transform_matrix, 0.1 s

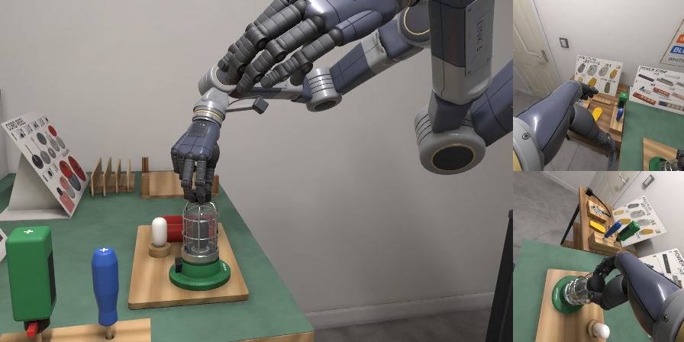R 530 -218 189, 0 0 -100, 49 87 0, 31, tips 16 23 124, 24 69 125, 5 69 125, -10 42 56, -22 41 52. L 499 106 423, 42 -47 -78, -80 -60 -7, 96, tips 15 12 123, 21 -106 124, 4 -106 125, -13 -107 122, -28 -104 102. Base. Camera 623 548 423, -25 -94 -23, -97 24 5
right matrix: -0.874 0.487 0.004 0.530 0.486 0.874 -0.003 -0.218 -0.005 -0.001 -1.000 0.189; gripper: 0.031; thumb: 0.016 0.023 0.124; index: 0.024 0.069 0.125; middle: 0.005 0.069 0.125; ring: -0.010 0.042 0.056; little: -0.022 0.041 0.052
left matrix: 0.428 -0.800 0.420 0.499 -0.654 -0.595 -0.467 0.106 0.624 -0.075 -0.778 0.423; gripper: 0.096; thumb: 0.015 0.012 0.123; index: 0.021 -0.106 0.124; middle: 0.004 -0.106 0.125; ring: -0.013 -0.107 0.122; little: -0.028 -0.104 0.102
base: 0.000 0.000 0.000

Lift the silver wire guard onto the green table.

right matrix: -0.999 0.054 0.004 0.531 0.054 0.999 0.000 -0.219 -0.004 0.000 -1.000 0.188; gripper: 0.016; thumb: 0.017 0.061 0.109; index: 0.021 0.048 0.119; middle: 0.005 0.051 0.118; ring: -0.010 0.044 0.056; little: -0.022 0.042 0.051
left matrix: 0.429 -0.800 0.419 0.500 -0.654 -0.595 -0.468 0.105 0.624 -0.073 -0.778 0.423
